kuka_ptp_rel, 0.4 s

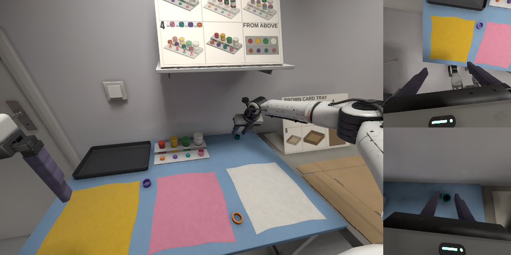R joints 98 59 -116 62 -92 48 30, 637 -563 42, 46 -19 -87, -38 -93 0, 49. L joints 123 45 -98 107 -63 98 -117, 398 189 240, 0 0 -100, 0 -100 0, 128. Torso joints 299. Base. Head -25 32. Camera 151 -38 490, 77 -36 -53, -42 -91 0

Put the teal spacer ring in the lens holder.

R: PTP_REL {A1 -2.33, A2 -0.69, A3 0.02, A4 -1.06, A5 0.07, A6 -2.10, A7 0.25}
